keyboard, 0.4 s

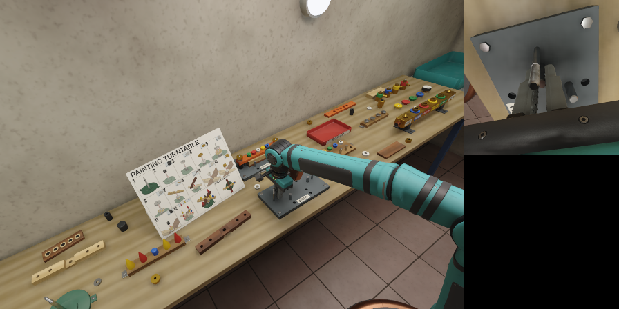R 111 791 674, 0 100 0, -51 0 86, 11. Base. Camera 840, -7 64 77, 99 11 0

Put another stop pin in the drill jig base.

> f11 x11
